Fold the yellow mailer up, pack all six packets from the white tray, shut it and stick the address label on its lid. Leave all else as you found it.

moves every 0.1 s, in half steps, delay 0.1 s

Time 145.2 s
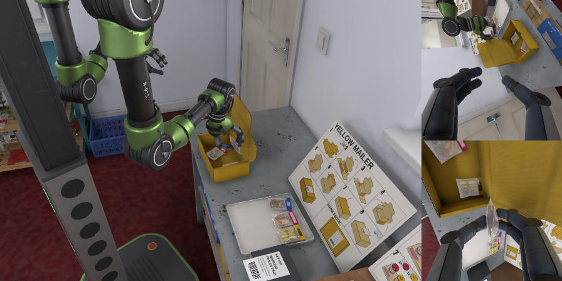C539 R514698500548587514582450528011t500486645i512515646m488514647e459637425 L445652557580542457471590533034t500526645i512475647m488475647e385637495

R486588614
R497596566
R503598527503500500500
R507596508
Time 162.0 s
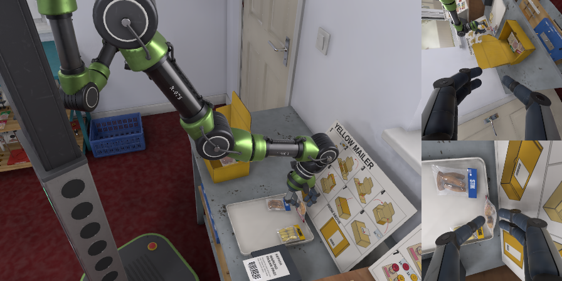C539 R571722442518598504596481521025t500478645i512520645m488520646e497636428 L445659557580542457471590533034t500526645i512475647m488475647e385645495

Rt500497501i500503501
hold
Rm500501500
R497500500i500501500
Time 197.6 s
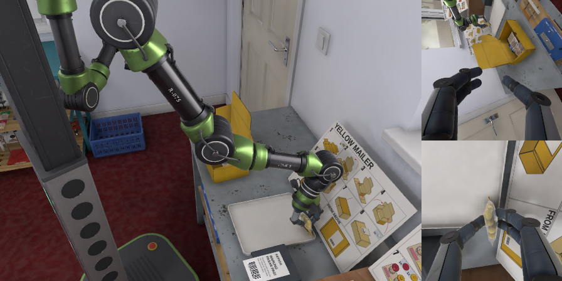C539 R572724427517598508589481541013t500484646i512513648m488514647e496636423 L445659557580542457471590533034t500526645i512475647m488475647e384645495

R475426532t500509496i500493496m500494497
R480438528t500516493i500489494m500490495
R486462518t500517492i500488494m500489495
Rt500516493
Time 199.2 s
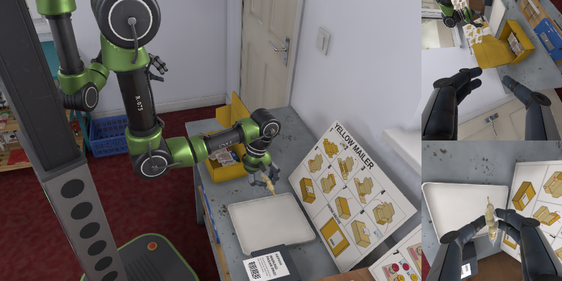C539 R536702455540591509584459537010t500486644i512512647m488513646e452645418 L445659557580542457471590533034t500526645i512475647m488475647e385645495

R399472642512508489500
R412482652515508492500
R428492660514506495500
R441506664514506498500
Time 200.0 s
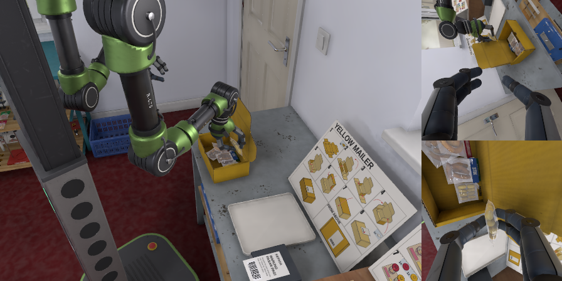C539 R517705500546588514583452527010t500486644i512512647m488513646e459645424 L445659557580542457471590533034t500526645i512475647m488475647e385645495

R494582524
R497580505t500514494
R497570500
R499560498
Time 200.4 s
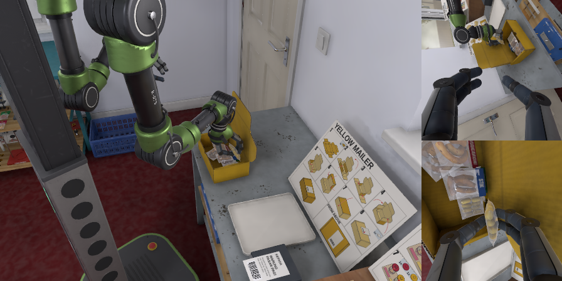C539 R516718503546588514583452527010t500485644i512512647m488513646e461645427 L445659557580542457471590533034t500526645i512475647m488475647e384645495

R499540498
hold
hold
hold
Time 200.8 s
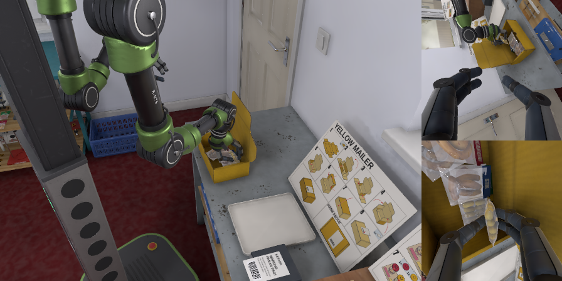C539 R516723503546588515583452527010t500485644i512512647m488513646e461645428 L445659557580542457471590533034t500526645i512475647m488475647e384645495

hold
hold
hold
hold
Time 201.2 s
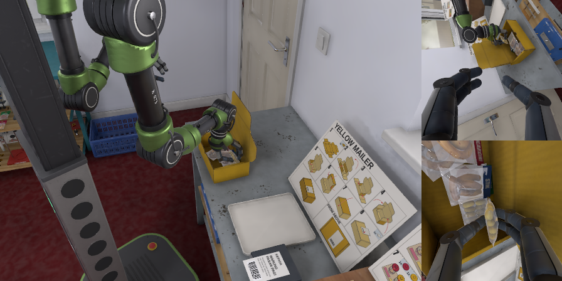C539 R516723503546588515583452527010t500485644i512512647m488513646e461645428 L445659557580542457471590533034t500526645i512475647m488475647e385645495

hold
hold
Rt500491500i500499500m500499500
Rt500483504i500499500m500499500
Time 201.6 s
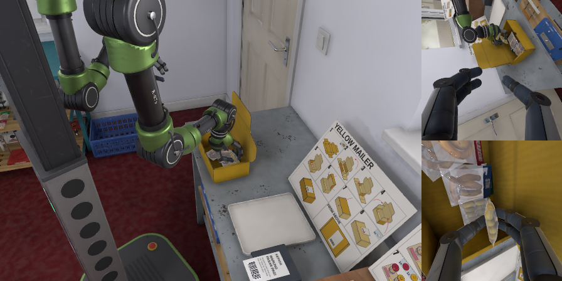C539 R516723503546588515583452527011t500484644i512512647m488513646e461645428 L445659557580542457471590533034t500526645i512475647m488475647e385645495

Rt500483504i500501500m500500501
Rt500483503i500501500m500501500
Rt500483501
Rt500483500
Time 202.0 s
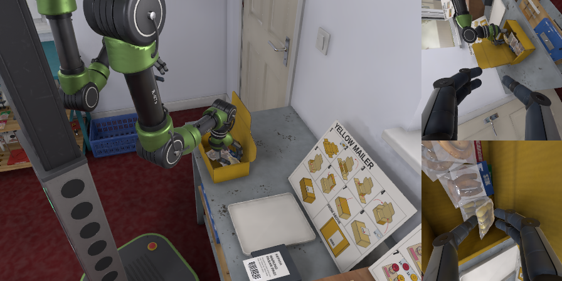C539 R516723503546588515583452527032t500463648i512512647m488513647e461645428 L445659557580542457471590533034t500526645i512475647m488475647e385645495

Rt500482500
Rt500486499
Rt500489500
Rt500492500
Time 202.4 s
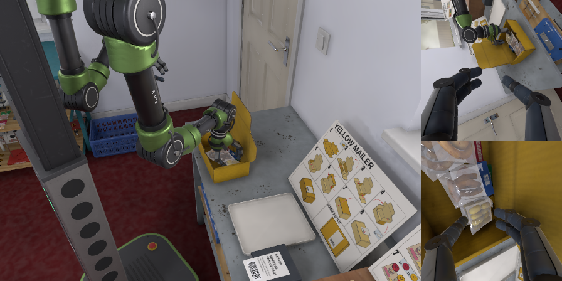C539 R516723503546588515583452527051t500445648i512512647m488513646e461645428 L445659557580542457471590533034t500526645i512475647m488475647e385645495

Rt500493500
Rt500493499
Rt500493499
Rt500493499
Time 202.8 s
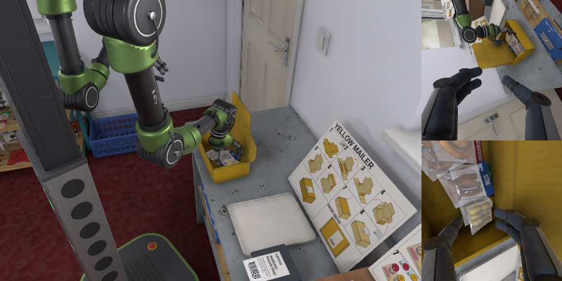C539 R516723503546588515583452527059t500436648i512512647m488513646e461645428 L445659557580542457471590533034t500526645i512475647m488475647e385645495

Rt500494499
R497502497498500504500t500494499
R496504498498500510500t500494499
R495504497496500514500t500494499
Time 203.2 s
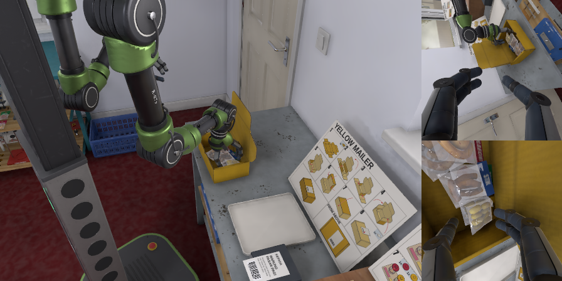C539 R516724503544588514584453527067t500428646i512512647m488513646e462645429 L445659557580542457471590533034t500526645i512475647m488475647e385645495

R493498495496500511500
R495472497497500508500
R493442495
R492408497
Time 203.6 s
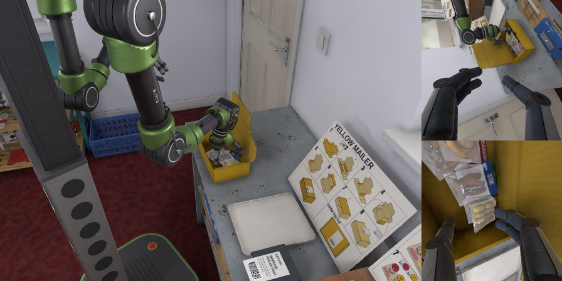C539 R515721503539591513586459528071t500425646i512512647m488513646e462645429 L445659557580542457471590533034t500526645i512475647m488475647e385645495

R488390495
R488410495
hold
hold
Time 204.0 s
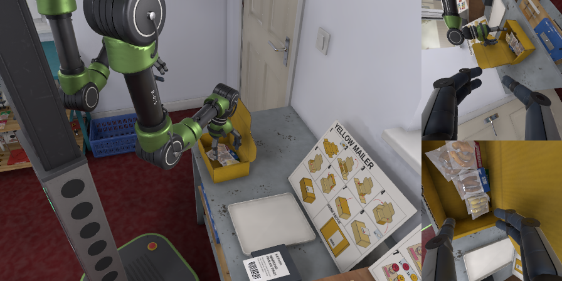C539 R513707502539591513587459528071t500425646i512512647m488513646e461645427 L445659557580542457471590533034t500526645i512475647m488475647e385645495

R499492498
hold
hold
B500501499
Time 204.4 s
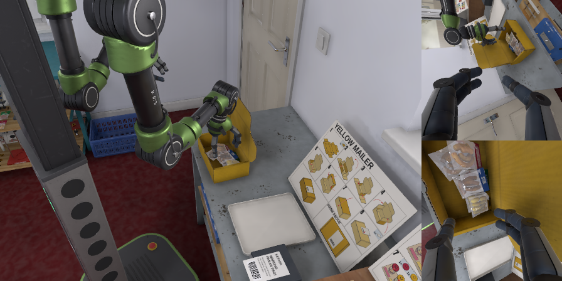C539 R513706502539591512587459529071t500425646i512512647m488513646e461645427 L445659557580542457471590533034t500526645i512475647m488475647e385645495

B501505491
B502513476
B505523458
B507532444
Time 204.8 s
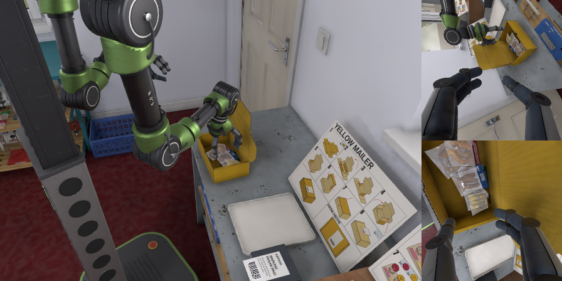C539 R514706499540591510588459523071t500425646i512512647m488513646e457645428 L450659558577542453473590535034t500526645i512475647m488475647e385645501

B508538434
R497500505498500501500 B508540430
B509539431
B508534438
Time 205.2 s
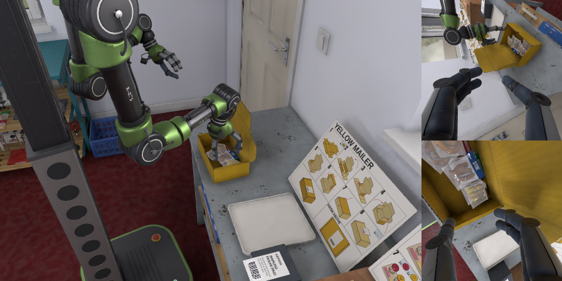C539 R514706493541591502591459506071t500425646i512512647m488513646e445645434 L462660564567541438480590539034t500526645i512475647m488475647e388645519

B506528449
R502500493 B504519464
B502510482
hold
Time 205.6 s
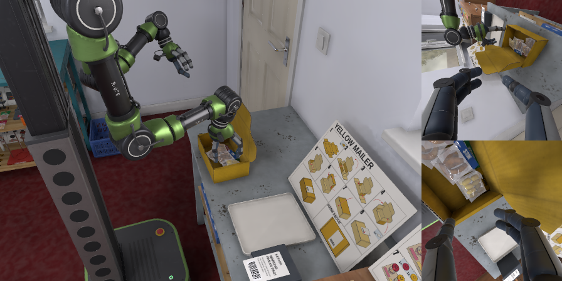C539 R515706489540592497591460496071t500425646i512512647m488513646e439645437 L471660565560542431484590541034t500526645i512475647m488475647e392645528

hold
hold
hold
hold
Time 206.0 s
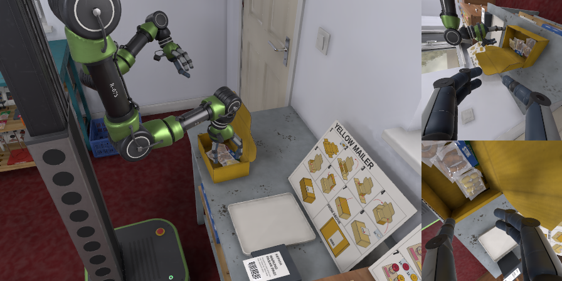C539 R515706488540591498591460496071t500425646i512512647m488513646e439645437 L470659564560542432484590541034t500526645i512475647m488475647e392645528

R496488493t500503500i500510501m500510501 L512512492t500502500i500498500m500498500
R491474481502498499500t500511500i500517500m500516500 L524524482501500502500t500504500i500496500m500496500
R488464471503494497500t500512500m500514500 L533532471509504508500
R487460467506484492500t500510499 L540534467522508516500
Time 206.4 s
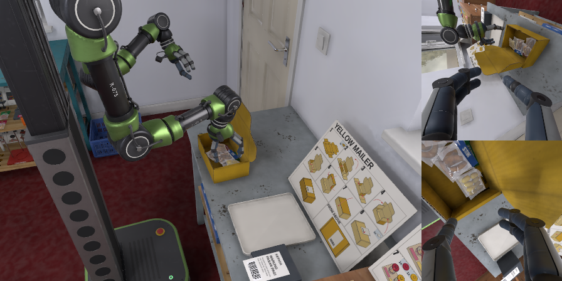C539 R514703487541591499591459497074t500434646i512525647m488525647e438645436 L473662563559543432483589542040t500529645i512472647m488472647e391645528

R485462462515460481500t500510499 L543532464531514523500
R486462459520432469500t500510500 L546534465539516527500
R484464458522412459500t500511500 L546532465545520527500
R486462459520400453500t500512500 L545530463550520523500
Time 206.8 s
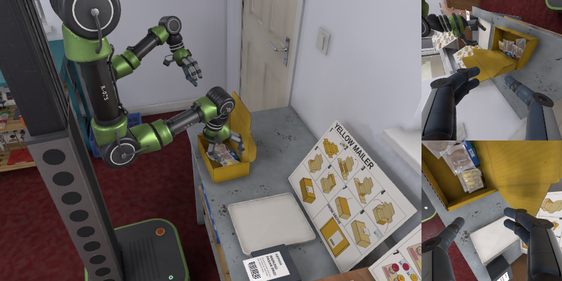C539 R513698482549585520584448517066t500445646i512529647m488529647e426645429 L480668558547562437476577559042t500530645i512471647m488471647e392645533

R487462461515396450500t500511500 L545528460551522519500
R491460463509392447500t500511500 L548526458554524516500
R495458467501392446500t500512500 L550524456554524513500
R500456470495392446500t500512500 L551520458556526509500
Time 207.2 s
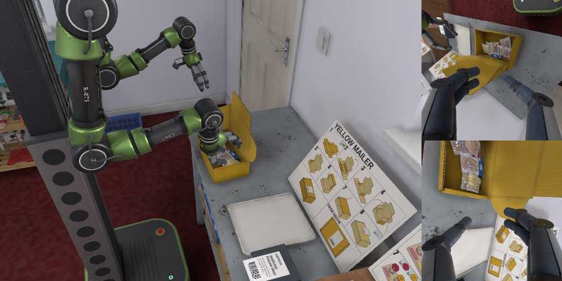C539 R512691477549568554547427550053t500459646i512529647m488529647e412643425 L487673552532582452478555580042t500530645i512471647m488471647e397645537

R508456479486394445500t500508500i500499500 L552522462556528504500
R517458485479394443500t500503499i500496499m500497499 L553522467558530499500
R524460497473394442500t500503500i500499500m500501500 L554524479557530495500
R531462505467396441500t500505499i500497499m500497499 L552524489554530492500
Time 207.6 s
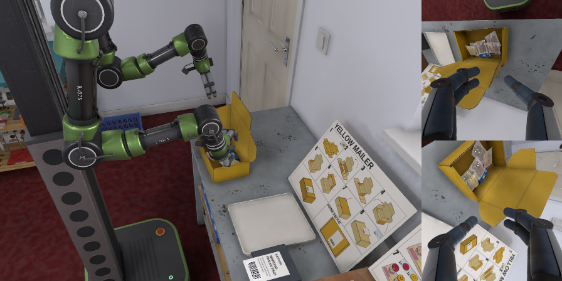C539 R514684475531561573490426567044t500466645i512527646m488528646e410643428 L496677548525594475491528596042t500530645i512471647m488471647e401645538

R535466512458398441500t500510498i500494499m500494499 L539518495540522494500
R538468519453402440500t500501500i500501500m500500501 L521510497523514496500
R540474524446404441500t500499501i500503501m500503501
R541476528441408440500 L500500500503502497500
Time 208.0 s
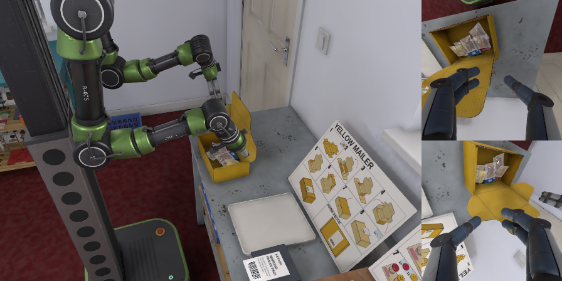C539 R519680477513571569435453560038t500471645i512526646m488526647e417644429 L501680548525596489501511599042t500530645i512471647m488471647e403645537

R541484528434410441500
R541492528429414440500
R541502528423418440500
R537508526422426441500 L497498500
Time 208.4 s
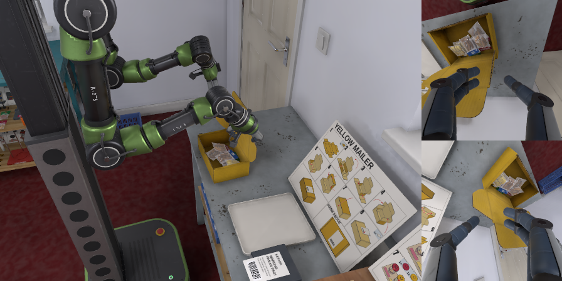C539 R526679481511589545405497530042t500470646i512528647m488529647e424645429 L501680548526596490501510599042t500530645i512471647m488471647e403645537

R527508519442446455500
hold
hold
hold
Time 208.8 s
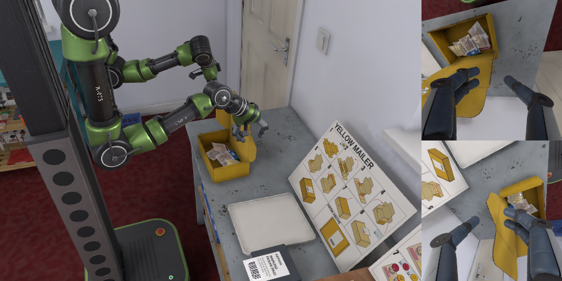C539 R529680483521595525402520505042t500470646i512529647m488529647e426645429 L501680548526596490501511599042t500530645i512471647m488471647e402645537

hold
hold
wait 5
R501518504t500506500i500495500m500495500 L502518499t500495500i500506500m500506500
R506536510 L507536496
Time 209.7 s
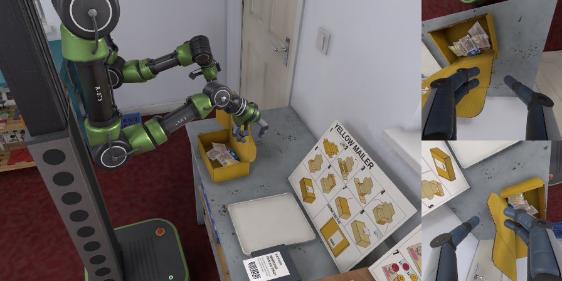C539 R529680483521594525402520505042t500470646i512528647m488529647e426645429 L501680548526596490501511599042t500530645i512471647m488471647e402645537

R510552515t500506500i500494500m500495500 L510554496t500495500
R513556518500498500500t500506500i500494500m500495500 L512560495500498500500t500495500i500506500m500506500
R513558518t500506500i500494500m500495500 L513560494t500495500i500506500m500506500
R513556518t500506500i500494500m500495500 L512556495t500495500i500506500m500506500
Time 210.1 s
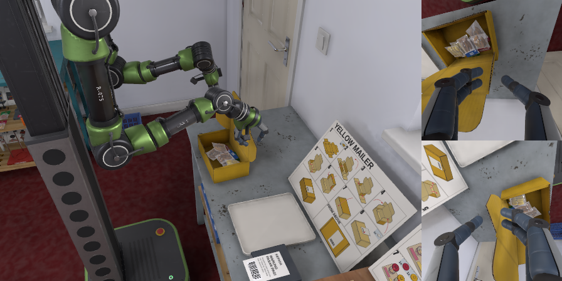C539 R531688486521595525402520504028t500477646i512522647m488523647e428645430 L503688547525596490501511599029t500524645i512478647m488478647e403645537

R508542512t500506500i500494500m500495500 L507542496t500495500i500506500m500506500
Rt500506500i500494500m500495500 L503524497500500500500t500495500i500506500m500506500
Rt500506500i500494500m500495500 Lt500495500i500506500m500506500
R496500501500500500500t500506500i500494500m500495500 L499502498500498500500t500495500i500506500m500506500
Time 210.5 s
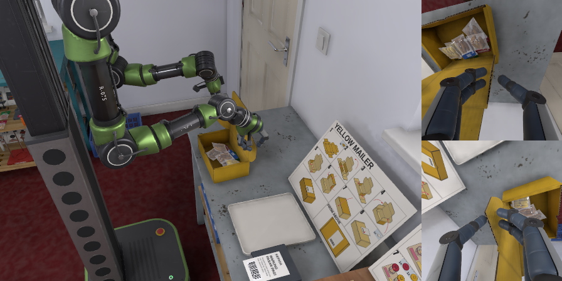C539 R533694487520595525402520504014t500484646i512515647m488517647e429645431 L504694547525596490500511599016t500518645i512485647m488485647e404645537

R489500499500500506500t500506500i500494500m500495500 L499498496497490500500t500495500i500506499m500506499
R480498496501502513500t500506500i500494500m500495500 L499498493494480500500t500495500i500506499m500506499
R473498497503518519500t500506500i500494500m500495500 L496498490493472498500t500495500i500506500m500506500
R467498499504536520500t500502499i500499499m500499499 L495500488492468497500t500495500i500505500m500505500
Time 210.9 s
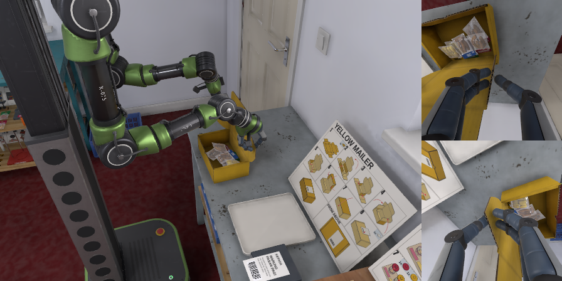C539 R531694487517595525402517504003t500490646i512508647m488513647e429645431 L504694546526596490495512599003t500512645i512492646m488491646e405645537

R464500505506560522500t500511494i500492496m500491496 L495500488490468495500t500496498i500502499m500503499
R464500508507576520500t500521487i500485491m500482491 L494500487490468495500t500486492i500510494m500511494
R464500510512586519500t500527482i500480489m500476488 L494502487491468492500t500476486i500517490m500518490
R467500513515590517500t500525484 L494502487491466492500t500474484i500520488m500519489
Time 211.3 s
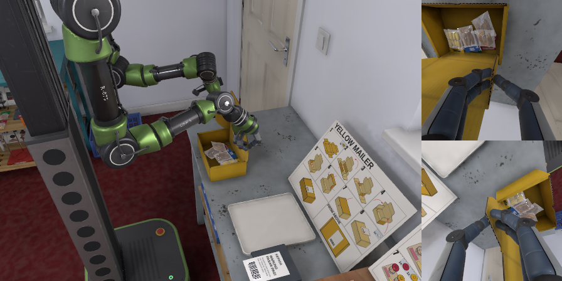C539 R526695488514596524406505534000t500493644i512505645m488512647e431645431 L504694544530595490478517596000t500509644i512494646m488495646e405645537

R468500515519590515500 L495502486492466491500i500521489
R468500518522590513500 L494502484491468489500
R470502521525590510500 L494502484492468488500t500476486
R472502522526590509500 L494502484491468487500i500521488
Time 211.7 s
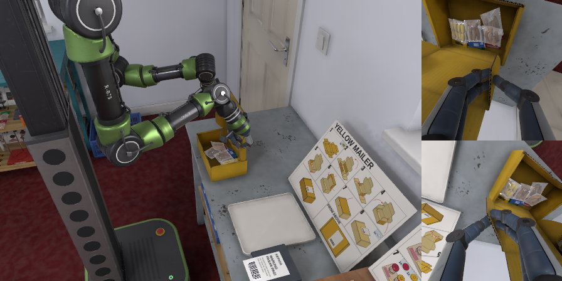C539 R521695490518595526432493573000t500494644i512505645m488511646e433645433 L503695542537593492462523590000t500508644i512494646m488495645e403645537

R474502525529590506500 L494504484491468487500
R476502527532590503500 L492504485491468484500
R478504527536590498500 L491506484491468484500
R478506527537584494500 L490508485493470480500
